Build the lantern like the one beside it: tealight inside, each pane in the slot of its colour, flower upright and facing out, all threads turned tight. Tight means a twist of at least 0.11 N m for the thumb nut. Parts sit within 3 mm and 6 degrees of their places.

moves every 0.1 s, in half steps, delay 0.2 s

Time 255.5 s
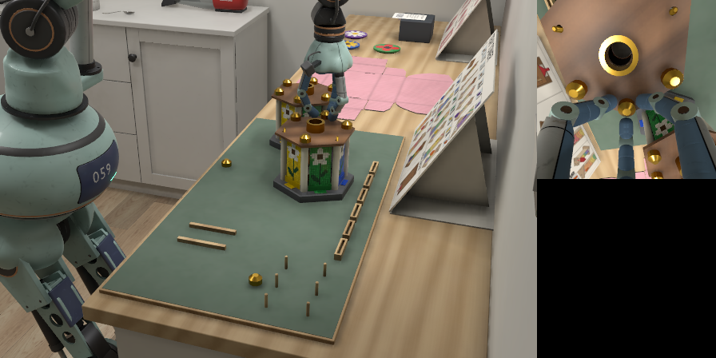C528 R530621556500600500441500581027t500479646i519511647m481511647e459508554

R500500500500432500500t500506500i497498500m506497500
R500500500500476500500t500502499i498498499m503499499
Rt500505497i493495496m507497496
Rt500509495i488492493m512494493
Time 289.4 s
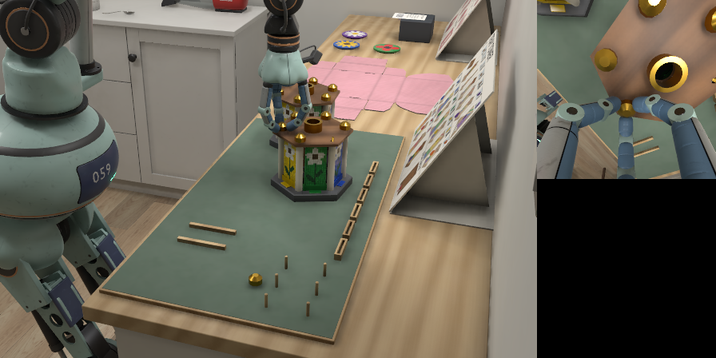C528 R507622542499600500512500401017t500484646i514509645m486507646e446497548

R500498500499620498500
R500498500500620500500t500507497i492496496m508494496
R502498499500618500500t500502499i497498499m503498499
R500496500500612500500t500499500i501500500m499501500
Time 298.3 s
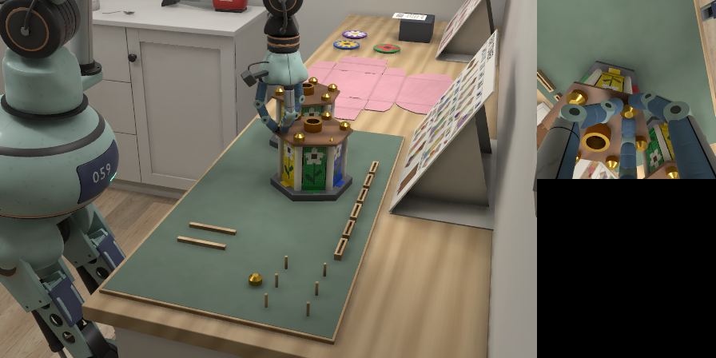C528 R507622542500600500479500598015t500487645i516503646m487511646e446497547

R502500499500542500500t501512494m518481486
R502502499500540500500
R502500499500524500500t501511494m518479486
hold
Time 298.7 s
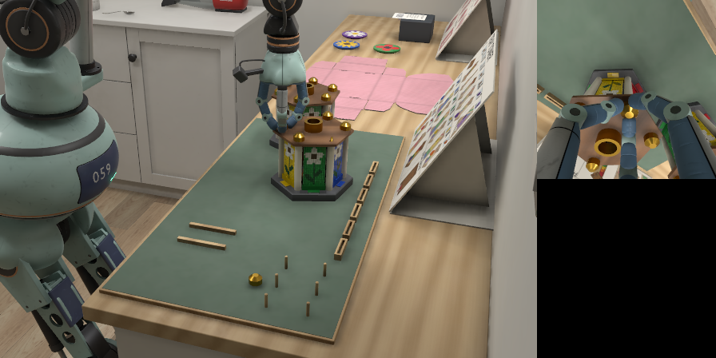C528 R507622542500600500509500600014t500488645i515503646m487512646e446497547

R502502499498502501500t501511494i471504486m517477485
hold
hold
hold
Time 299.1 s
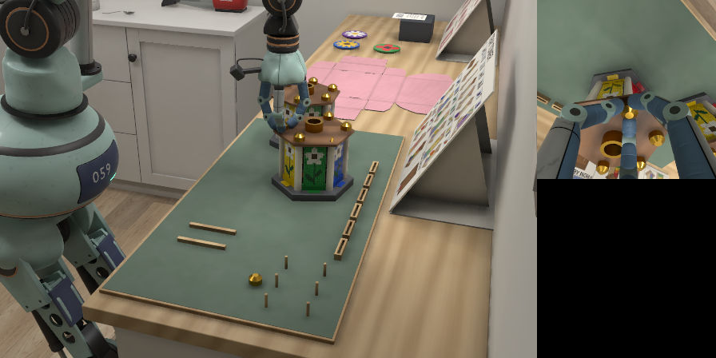C528 R507622542500600500519500598014t500488645i515502646m486512646e446497547

R502498499t501509496i478500490m516484489
R502496499t500503499i493500498m505493498
Rt500499500i501501500m500501500
R500492500t500497500i503502500m498502500
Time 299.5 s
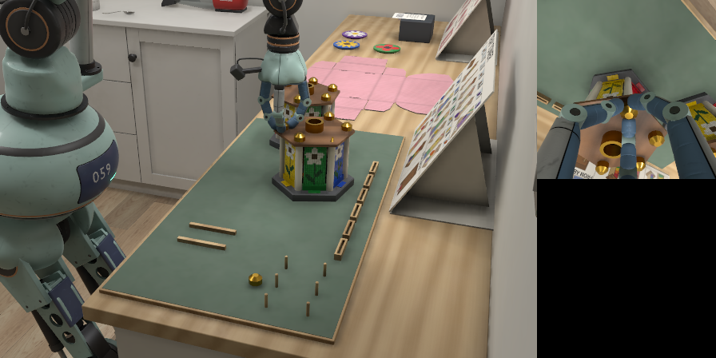C528 R507622542500600500519500598014t500488645i514502646m486512646e446497548

R499476498t500496499i503503499m496502499
R498462494t500501499i499500499m501499499
R495464473500498500500t500494500i504505500m496501500
R492474446500494500500t500493501i504506501m497499500
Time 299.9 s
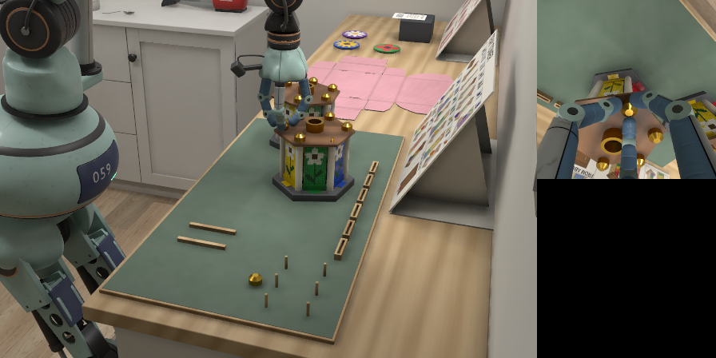C528 R507619542500600500520500598021t500484645i518503646m483514647e444496548

R488494420500488500500i503507501m497499500
R486514403500484500500t500496501
R485530398500482500500m499499500
R486536400500480500500i500501500
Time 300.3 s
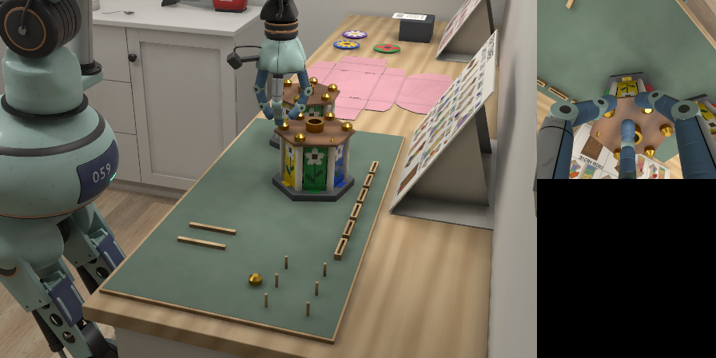C528 R506614531500600500515500599029t500478646i521509646m480513646e441494544

R485536401498480501500i500501500
R484536399498480501500
R485536398497480499500
R485536401497480499500
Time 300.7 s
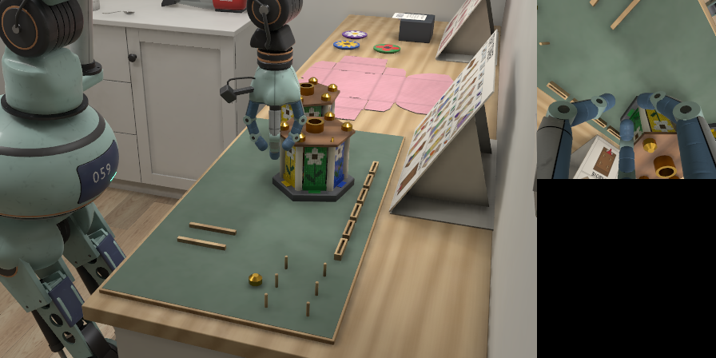C528 R502621509500600501501499600031t500476646i521511646m480512646e444499535

R486536403498480501500
R485538401500478500500
R486538400499480498500
R485540401497480499500
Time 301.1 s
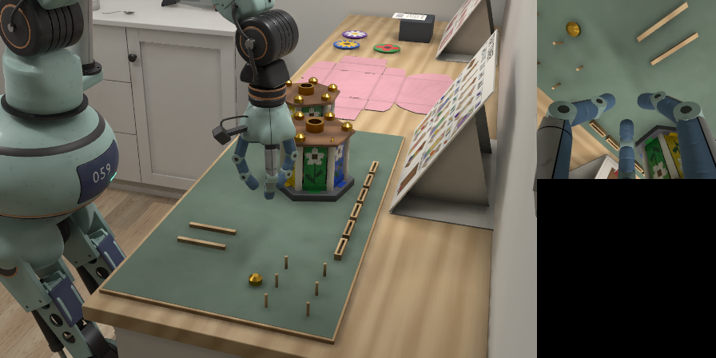C528 R499629488499600500485499599032t500476646i521512646m479512646e448505523

R486544407497484499500
R489546422497488499500
R493542448
R496536474500498500500
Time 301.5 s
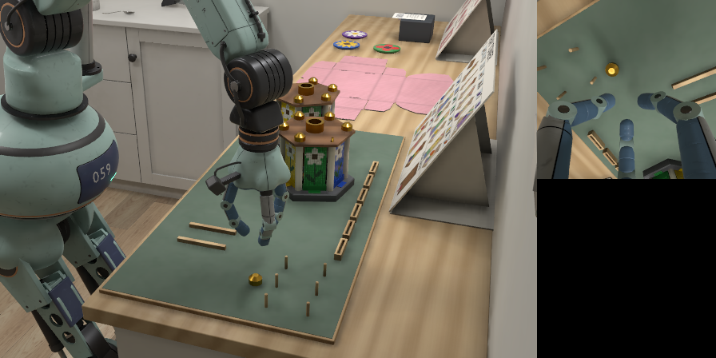C528 R495638466500600501471499596032t500476646i521512646m479512646e450515510

R499522491
hold
hold
hold
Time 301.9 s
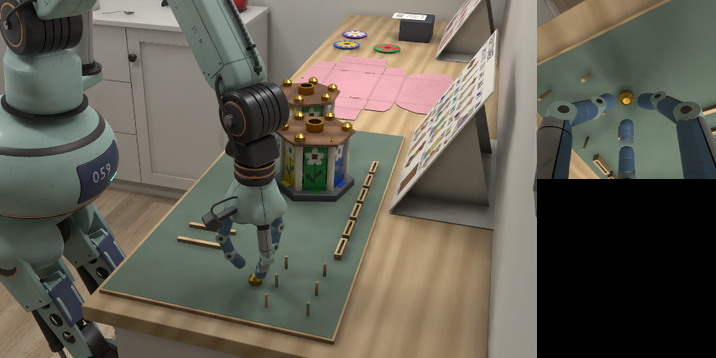C528 R494645459500600501468499595032t500476646i521512646m479512646e452522504

R498514501
R498526501
R498532501
R500526500
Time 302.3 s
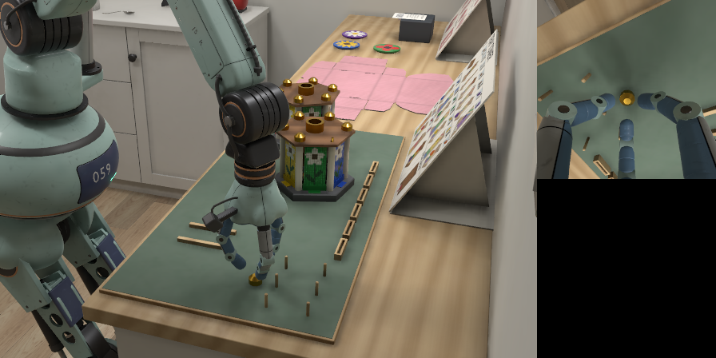C528 R494646459500600500468500595032t500476646i521512646m479512646e452523504

R500516500
hold
hold
Rt500504500i496498500m504498500
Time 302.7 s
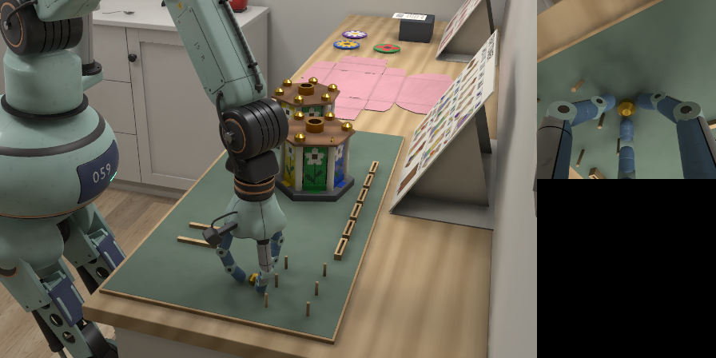C528 R494652459500600500468500595032t500476646i521512646m479512646e453526502

hold
Rt500504500i496498500m504497500
Rt500504500i496498500m504497500
Rt500504500i496498500m504497500
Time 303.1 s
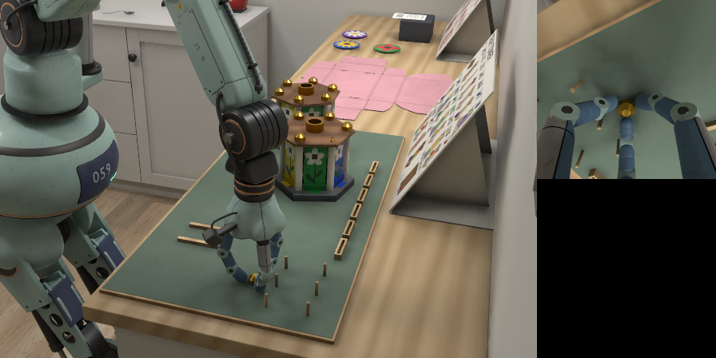C528 R494652459500600500468500595025t500480646i518510646m482511646e453526502

Rt500504500i496498500m504498500
Rt500501499i498499499m502499499
Rt500504497i494496496m506496496
Rt500508496i489493494m511493494
Rt500510496i488493494m512493494
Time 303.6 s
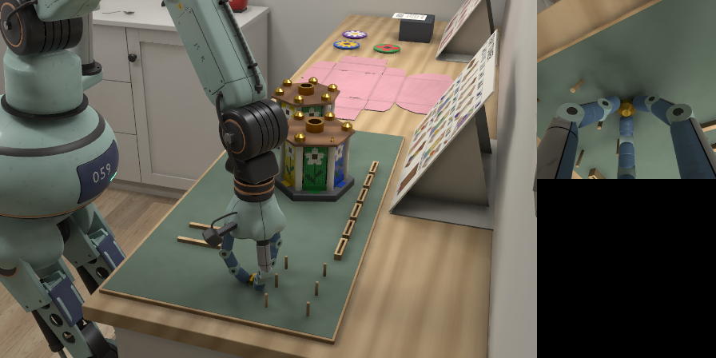C528 R494652459500600500468500595019t500482647i515509647m485509647e453526502

Ri489494494
Rt500509496
hold
hold
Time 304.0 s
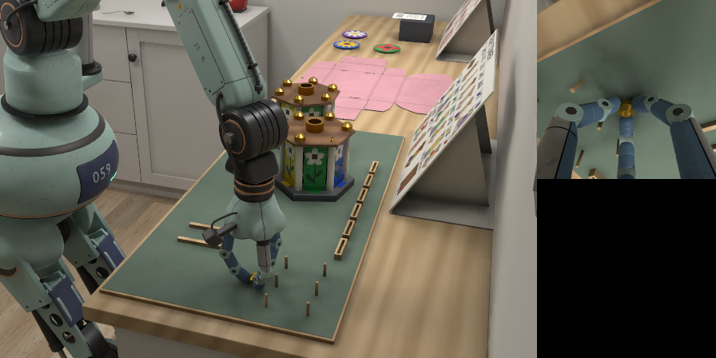C528 R494652459500600500468500595016t500483646i513508646m486508646e453526502

R502480503
R507460515500496500500
R519448542500488500500
R536444567500480500500
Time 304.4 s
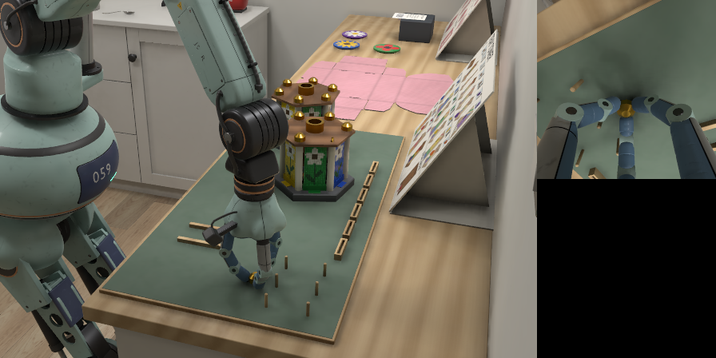C528 R494650459500600500468500595016t500483646i513508646m486508646e453525503

R543446584500472500500
R545452590500468500500
R545456590500466500500
R546456592500464500500
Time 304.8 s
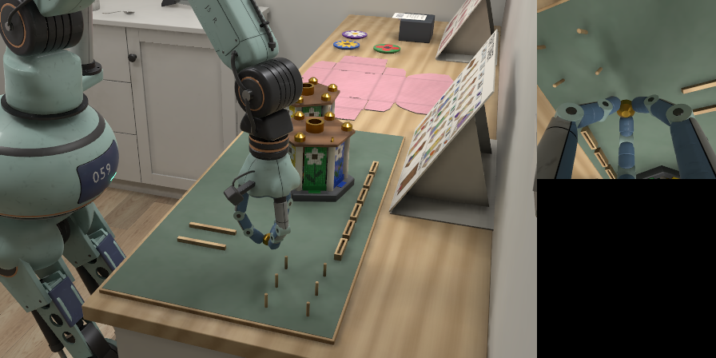C528 R501639472500600500455500589016t500483646i513508646m486508646e453516513

R546456592500464500500
R547458593503464501500
R548458591503464501500
R548456591500464500500i491493495m511493494
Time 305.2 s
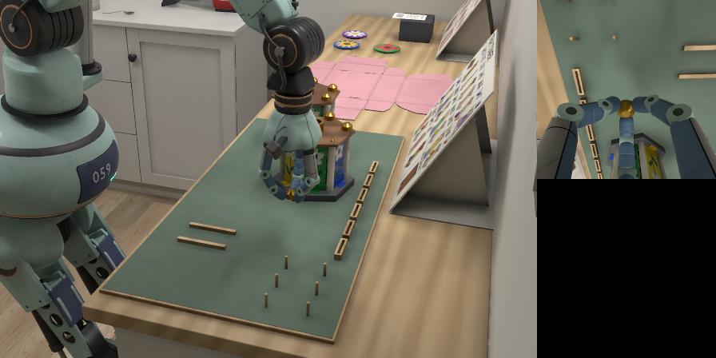C528 R511629492500600499434501575016t500483646i513508646m486508646e453509525

R546458592500466500500
R546460592502466499500
R546468587502472499500
R539480577503480501500
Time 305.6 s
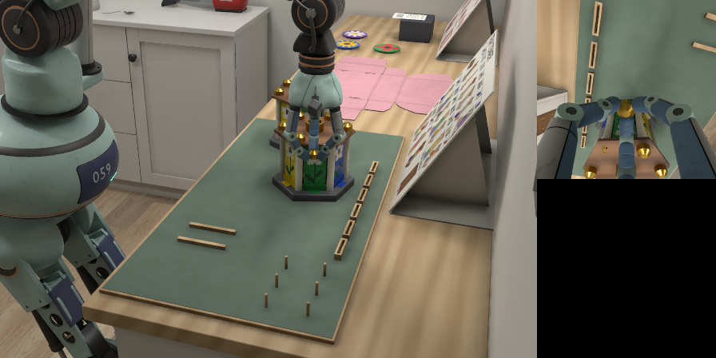C528 R521620511500600499416500555016t500483646i514508646m486508646e454506535

R528498556501488502500
R516514530
R505514511
R501504502502500499500
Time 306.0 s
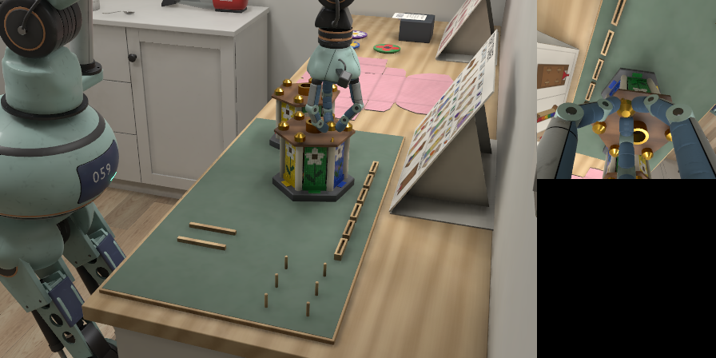C528 R529616528499600499408500540016t500483646i514508646m486508646e457507542

R500500500
hold
hold
R501508497
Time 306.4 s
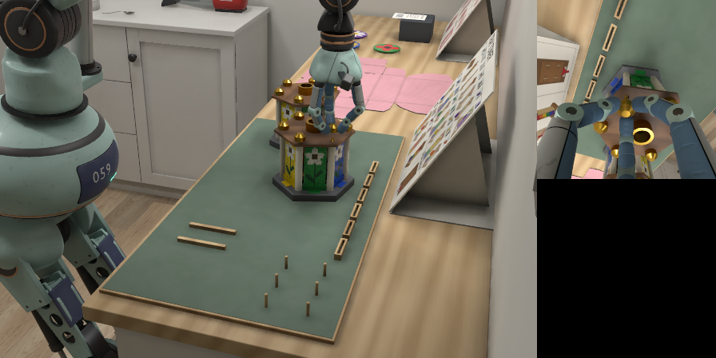C528 R530618529500600500408500540016t500483646i514508646m486508646e458508542

R500516496500498500500
R501520497
R501518497500508500500
R500512500500550500500
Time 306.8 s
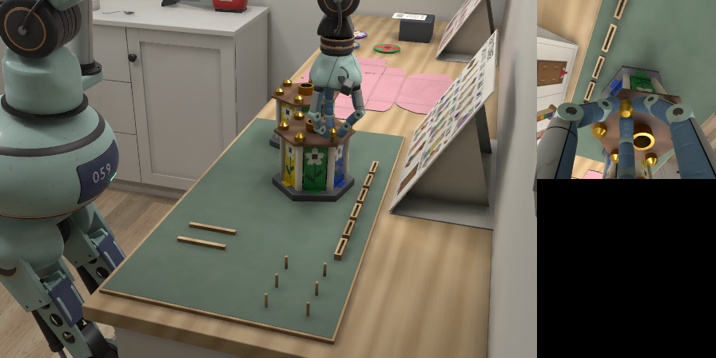C528 R530620529500600500408500539016t500483646i514508646m486508646e459509542

R500506500500594500500i490494495m510492494
R500504500500614500500
R500502500500622500500
R500502500500620500500
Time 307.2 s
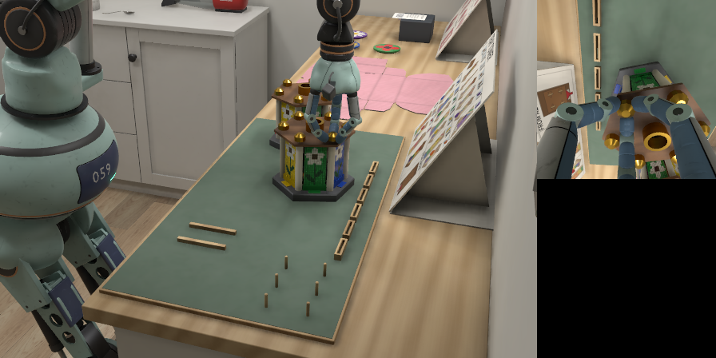C528 R530622529500600500435500576016t500483646i514507646m487508646e460510542

R500504500500620500500
R500504500500620500500
R500502500501620502500
R500502500501622502500
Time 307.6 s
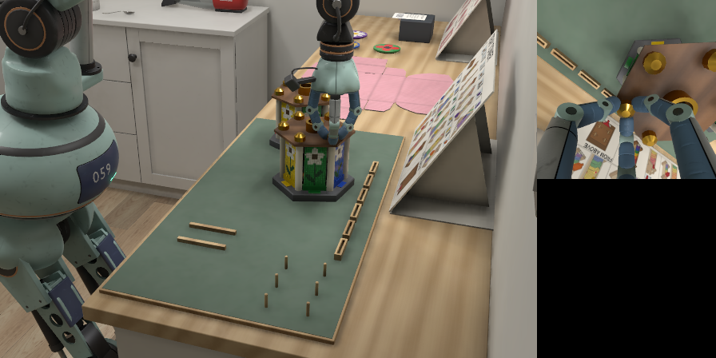C528 R530622529500600500519500598016t500483646i514508646m487508646e460510542

R500504500500618500500
R500502500500618500500
R500502500500622500500
R500504500500620500500
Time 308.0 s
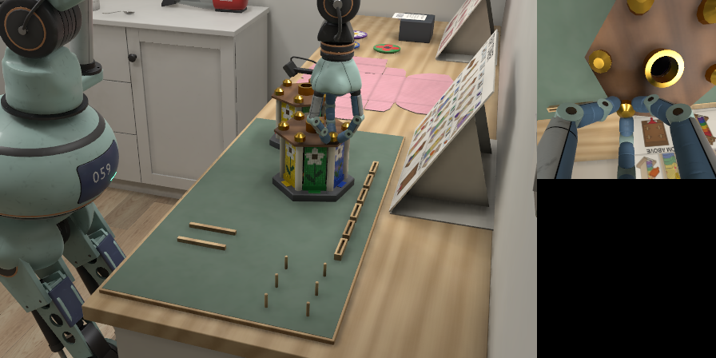C528 R531622529500600500589500546016t500483646i514508646m487508646e460510542

R500502500500620500500
R499502498500620500500
R499502498502620499500m509491494
R500502500502622499500
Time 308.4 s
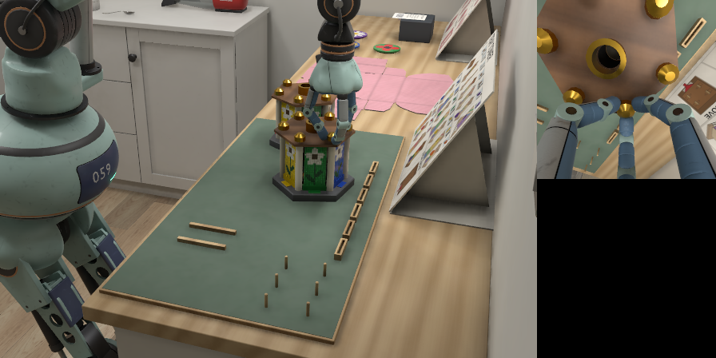C528 R531622528500600499592500460016t500483646i514508646m487508646e460510542

R500502500500622500500
R498502501500618500500
R498502501500620500500
R498502501500620500500
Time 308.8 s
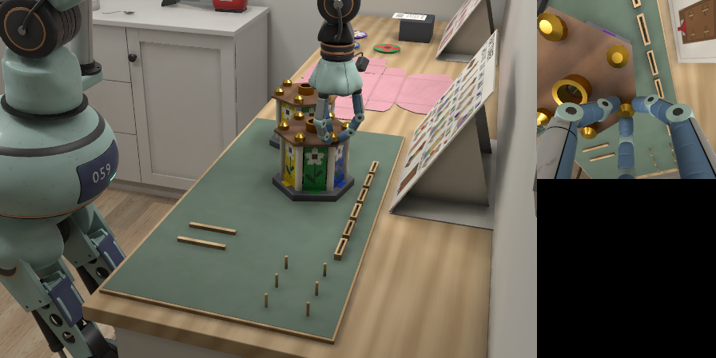C528 R530622528500600499526499403016t500483646i513508646m486507646e460510542

R500502500500620500500
R500502500500620500500
R498502501500620500500
R499502503500620500500
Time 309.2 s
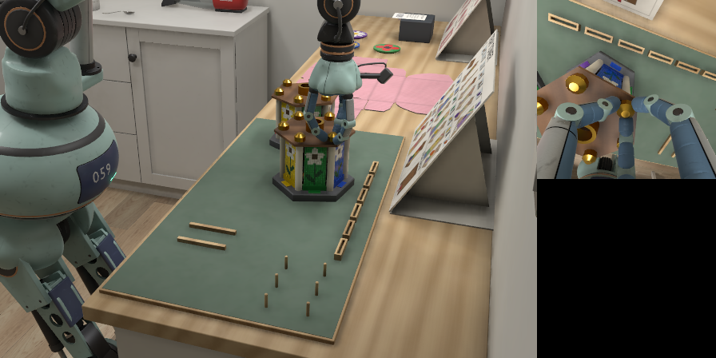C528 R530622528499600499440499420016t500483646i513508646m486507646e460510542

R501502502500610500500
R501502502500568500500
R500502500500524500500
hold
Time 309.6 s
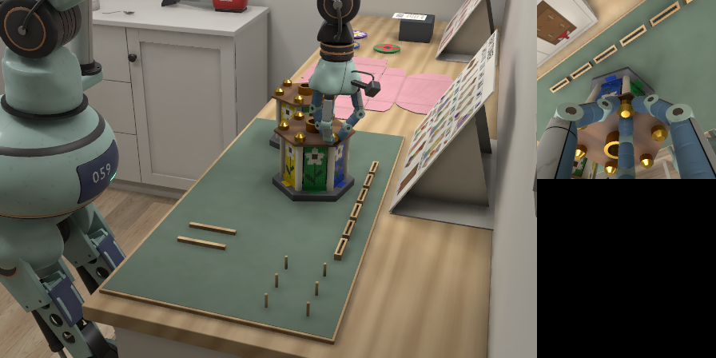C528 R530622528499600500401499489016t500483646i513508646m486507646e460510542

hold
R500498500t500505498i495497498m505496498
R500492500t500501500i499500500m501500500
Rt500498500i502501500m498501500
R501496502500492500500t500497499i503502499m497501499
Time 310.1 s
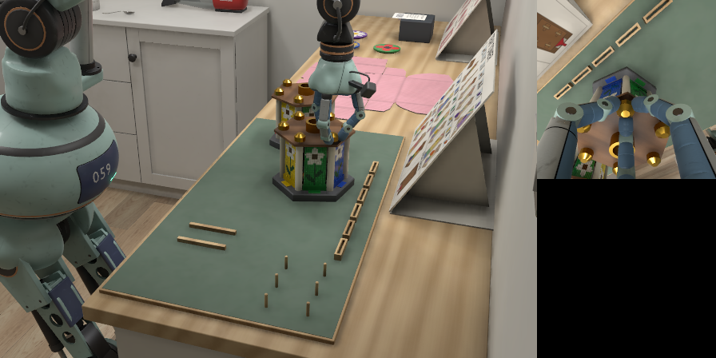C528 R530622528499600500400499494016t500483646i514508646m486507646e460510542

R501496502500450500500t500498499i502501499m498501499
R502498499500406500500
R502500499500386500500
R500500500500380500500i502501501m499501501
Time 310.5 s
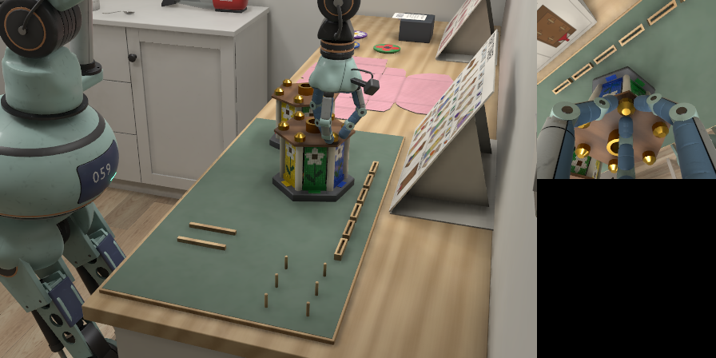C528 R530621529499600500402499479023t500480646i516510646m483509646e459510542

R500500500500378500500t500499501
R500500500500382500500m498501501
R500502500500380500500m499501500
R500502500500382500500m499501500
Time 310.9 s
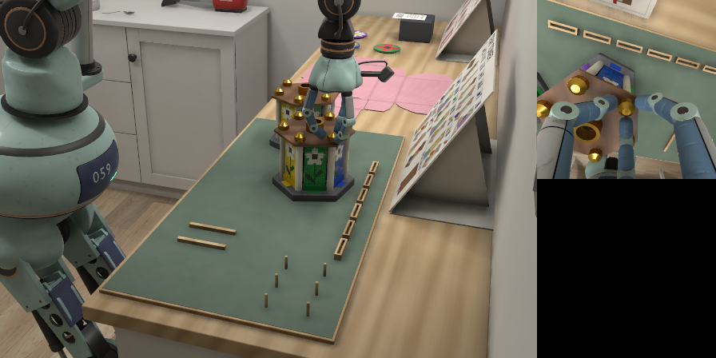C528 R530621528499600499454499411025t500479646i518510646m482510646e459509542

R500500500500380500500
R500500500500380500500
R500500500501380502500
R500500500501380502500
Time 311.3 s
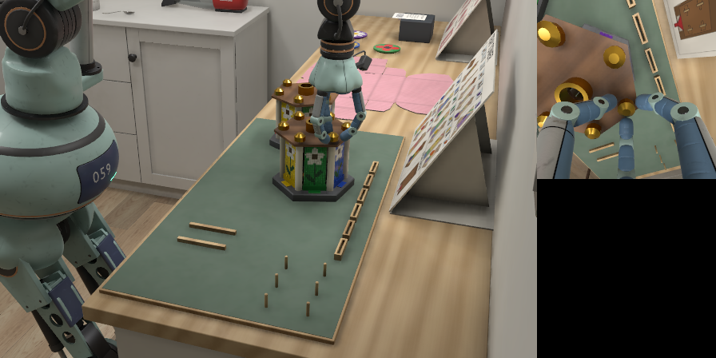C528 R530621528500600499540499408027t500478647i518510647m481511646e459509542

R500500500500380500500
R500500500500378500500
R500502500500382500500
R500502500500380500500
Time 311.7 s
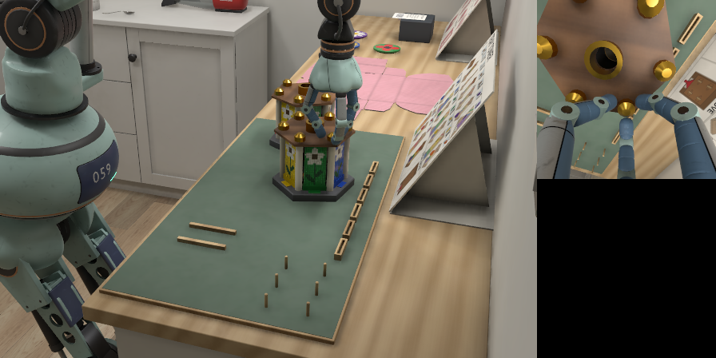C528 R530621529500600500597500475027t500478647i518510647m481511646e459509542

R500500500500380500500
R500500500500380500500
R500500500500380500500
R500500500500380500500
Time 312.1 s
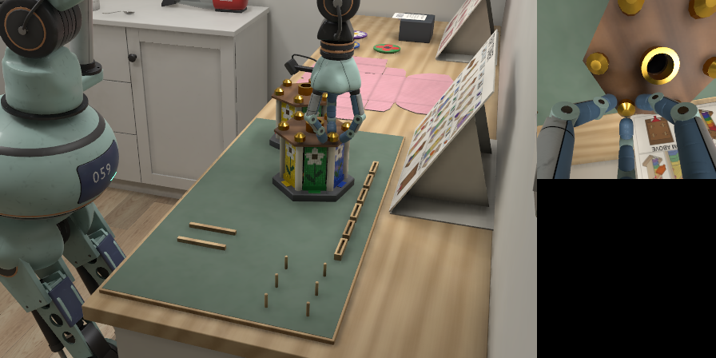C528 R530621529500600500581500559027t500478647i518510647m481511646e459509542

R500500500500378500500
R500502500500380500500
R500502500500380500500
R500500500499382498500t500505500i496498500m504498500
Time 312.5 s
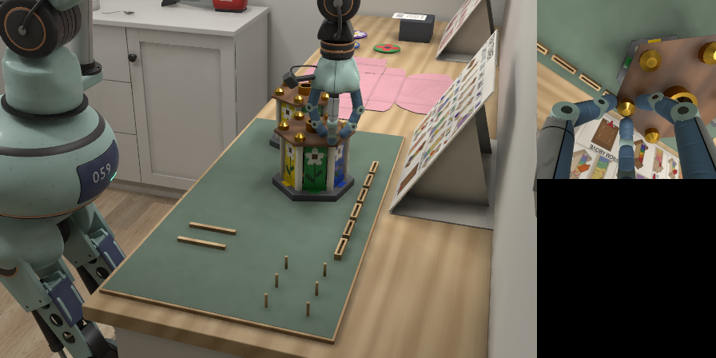C528 R530621529500600500504500600027t500478647i518510647m481511646e459510542

R500500500499380498500
R500500500500388500500t500505500i496497500m504498500
R500500500500430500500i496497500m504498500
Rt500500499i500499500m504497500
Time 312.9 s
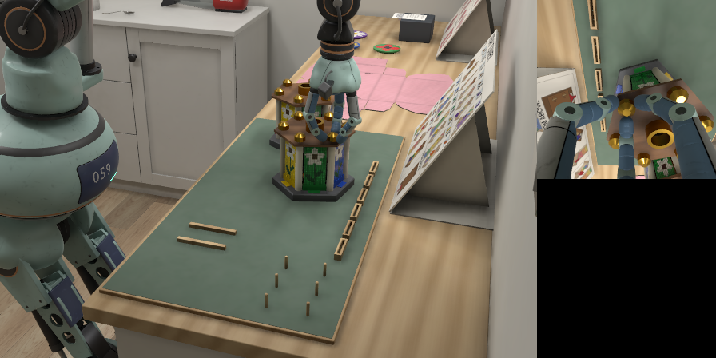C528 R530621529500600500425500566021t500482647i516509647m483510647e459510542

R500500500500496500500t500504498i496497498m504498498
Rt500508497i491495495m508496495
Rt500509497i490495495m509496495
R500500500500508500500
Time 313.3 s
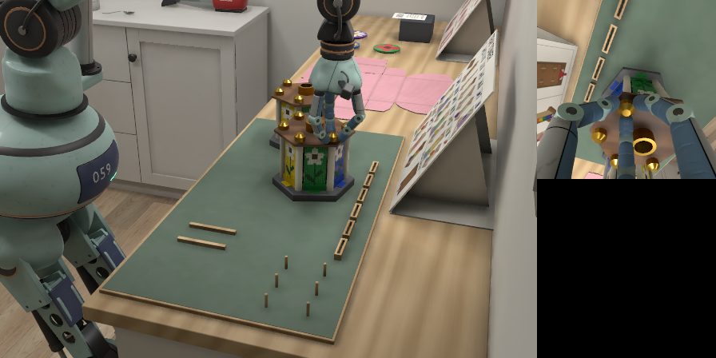C528 R530621529500600500408500539019t500482647i515509647m485508647e460510542

R500500500500550500500t500507497i491494495
R500500500500596500500
R500500500500616500500i490495495m508494495
R500500500500618500500t500508496i489495494m510493494
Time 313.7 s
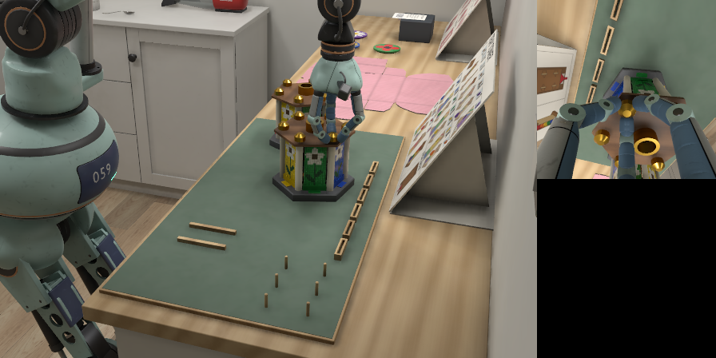C528 R530621528500600500415500553017t500484647i515508647m486509646e460510542

R500500500500622500500t500509496i487494494m511493494
R500500500500620500500i487494493
R500500500500620500500m511493494
R502500499500620500500
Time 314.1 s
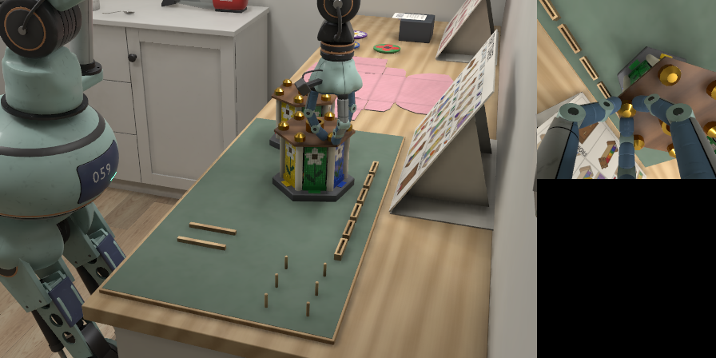C528 R530622528500600500487500599016t500484646i514508646m486508646e460510542

R502500499500620500500
R502500499502620499500
R502500499502622499500
R502500499500620500500
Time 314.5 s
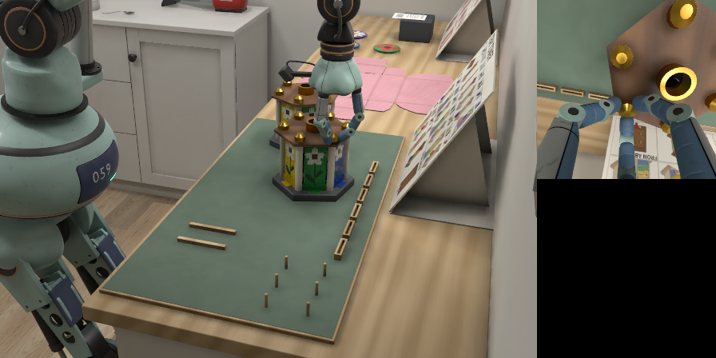C528 R530622528500600499568501573016t500484646i514508646m486508646e460510542

R502500499500620500500
R501500497500618500500
R501500497500620500500
R501500497500620500500
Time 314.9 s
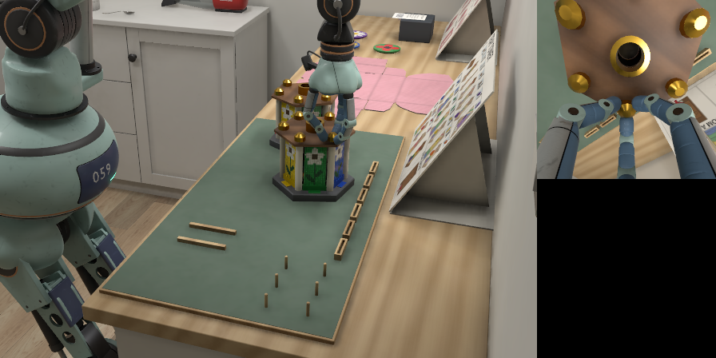C528 R530622529500600500600500491016t500484647i514508646m486508646e460510542

R499500498500620500500
R499500498500618500500i486496494
R499500498500620500500
R499500498500620500500
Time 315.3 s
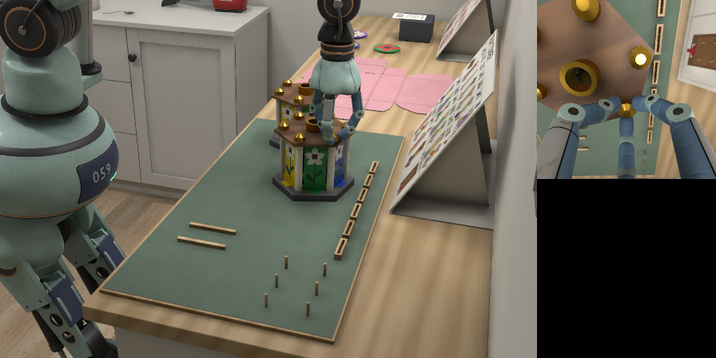C528 R530622529500600500555500417016t500484647i514508646m486508646e460510542

R499500498500622500500
R499500498500618500500
R499500498498620501500
R499498498498620501500t500507497i490496496m508495496
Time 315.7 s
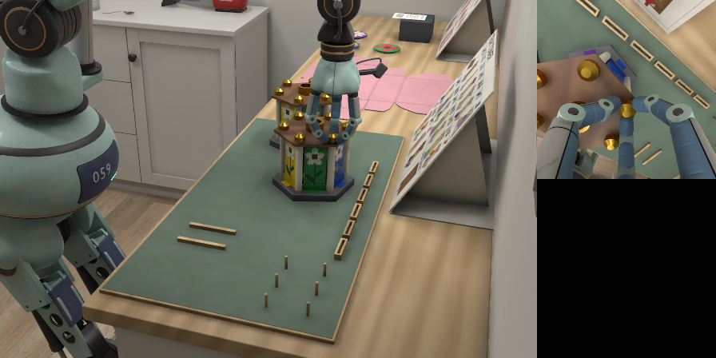C528 R530622529500600500469500405016t500484647i514508646m486508646e460510542

R500498500500620500500t500503499i497499499m503498499
R498496501500612500500t500499500i501501500m500501500
R498496501500570500500t500497500i503502500m498502500
R500498500500524500500t500496499i504502499m497502499
